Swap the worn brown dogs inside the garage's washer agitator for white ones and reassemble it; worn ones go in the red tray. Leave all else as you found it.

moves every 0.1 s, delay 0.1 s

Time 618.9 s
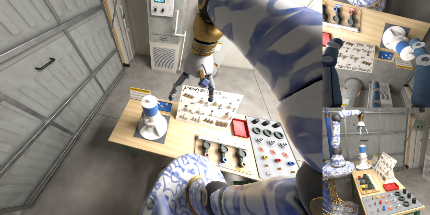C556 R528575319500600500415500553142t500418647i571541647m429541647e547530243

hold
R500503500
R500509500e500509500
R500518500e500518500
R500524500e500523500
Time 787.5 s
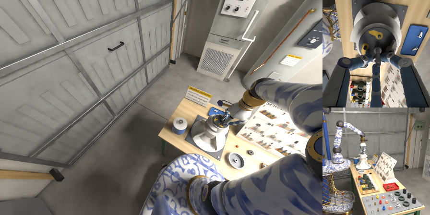C556 R590631315500600500582500557019t500483647i516509647m485508647e558531251

R500494500m500500499
R500483500
R500472500
R500465500
R502465501
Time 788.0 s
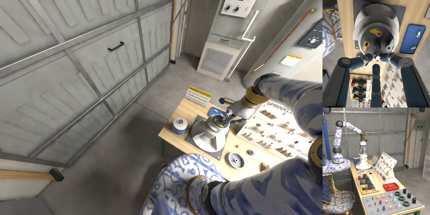C556 R590623315500600500582500557018t500483647i515508646m485508646e556531247

R504470504
R513477512500502500500
R524482523500503500500
R532494532500504500500
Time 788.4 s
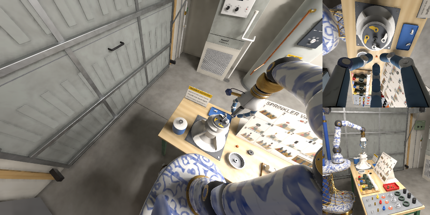C556 R594611318500600501583500555018t500483647i515508646m485508646e558531250

R535510536500504500500
R534526535500504500500
R530536532500503499500
R526542529501503499500
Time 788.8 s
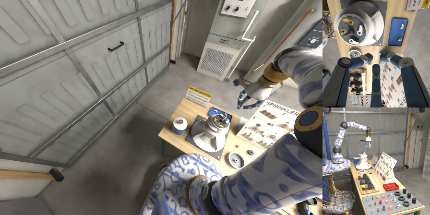C556 R607616332499600499586501551018t500483647i515508646m485508646e568538267

R523546526501504499500
R522548524501504500500
R520549523501504500500
R519550522501504499500
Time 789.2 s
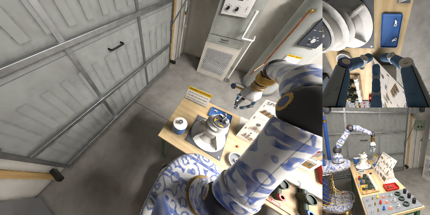C556 R617635343499600499589501546018t500483647i516509646m485508646e577549281

R518550522501504499500
R517551522501504499500
R518551522501504500500
R518550522501504499500
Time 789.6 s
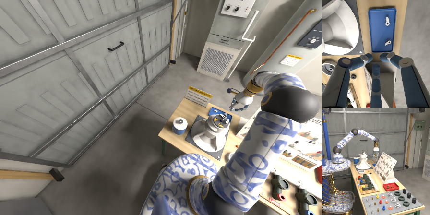C556 R624655353500600499591501541018t500483647i516509646m485508646e584563292

R518550521501504499500
R514547517501503499500
R509541510501503500500
R504529505
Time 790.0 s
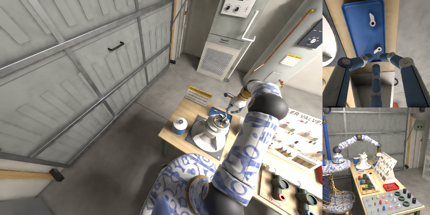C556 R630673360500600499593501537018t500483647i516509646m485508646e589577299

R501514502
hold
hold
R499504499
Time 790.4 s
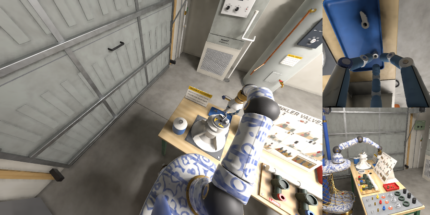C556 R631680361500600500594500535018t500483647i516509646m485508646e591582301

R499509499
R499510500
R499508500
R498504498
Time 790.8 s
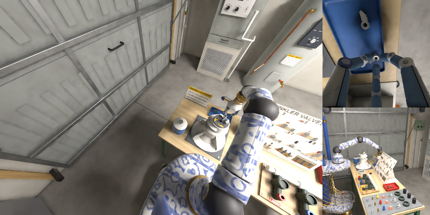C556 R631683361500600500594500535018t500483647i516509646m485508646e591584302

R496501495
R495500494
R495500494
R495499494
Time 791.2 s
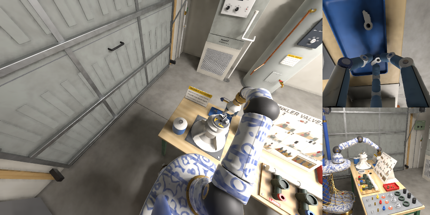C556 R630684359500600500594500535018t500483647i516509646m485508646e590581301

R495499494
hold
hold
hold
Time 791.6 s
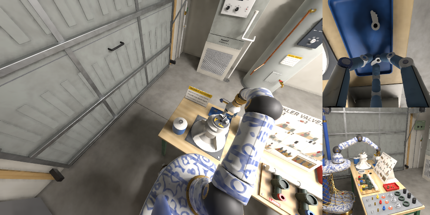C556 R628684357500600500594500535018t500483647i516509646m485508646e589579300

R500500500500501500500
R501500501500502500500
R501500501500502500500
R501500501500502500500
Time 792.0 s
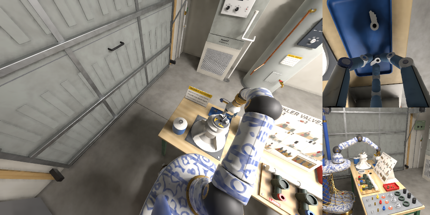C556 R628684358500600500594500533018t500483647i516509646m485508646e589580301

R501500500500502500500
R501501500500502500500
R501501501500502500500
R501501501
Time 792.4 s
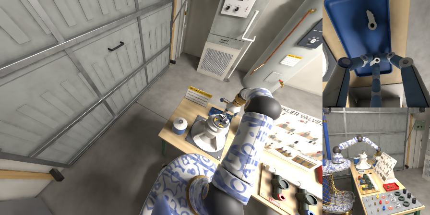C556 R629684358500600500595500531018t500483647i516509646m485508646e589580301

R501502501500501500500
R501504500
R500503500
hold
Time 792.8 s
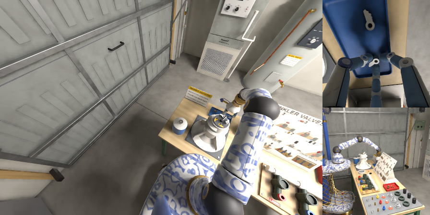C556 R629686358500600500595500530018t500483647i516509646m485508646e590581301

Rt500503500i498499500m502499500
Rt500505500i496498500m504498500
Rt500505500
Rt500505500i496498500m504498500
Rt500501500i498499500m499500500
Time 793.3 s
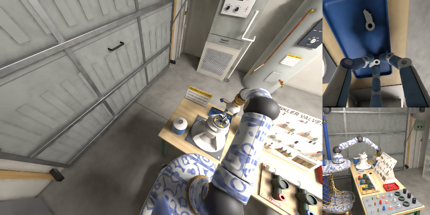C556 R629686358500600500595500530012t500487647i513507646m487507647e590581301

Rt500503498i496498498m504497498
Rt500505497i494496496m507496496
hold
Rt500505498i494496497
